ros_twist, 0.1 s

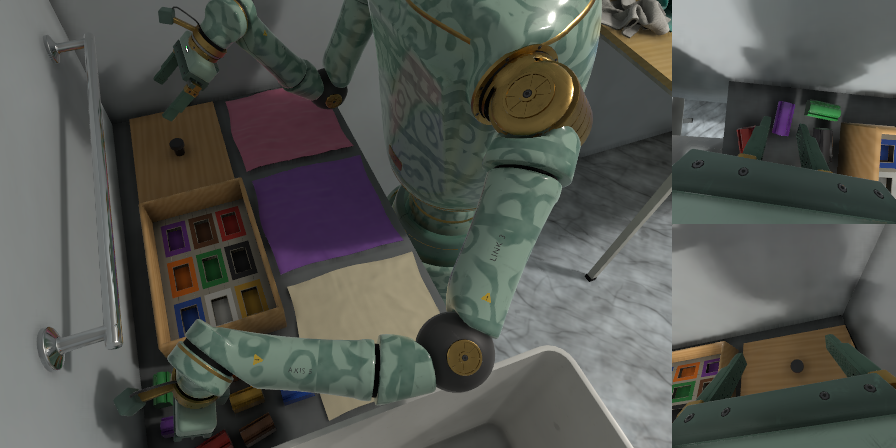R 553 -252 177, 76 -1 -65, 0 -100 1, 110. L 654 328 50, 39 -6 -92, -14 -99 0, 37. Base. Camera 503 583 782, -21 -55 -81, -94 35 -1

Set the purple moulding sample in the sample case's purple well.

right_twist: {linear: {x: 0.000, y: 0.000, z: 0.000}, angular: {x: 0.00, y: 0.00, z: 0.00}}
right_gripper: {position: 0.110}
left_twist: {linear: {x: 0.024, y: -0.003, z: -0.071}, angular: {x: 0.02, y: -0.09, z: 0.03}}
left_gripper: {position: 0.037}
cmd_vel: {linear: {x: 0.000, y: 0.000}, angular: {z: 0.00}}
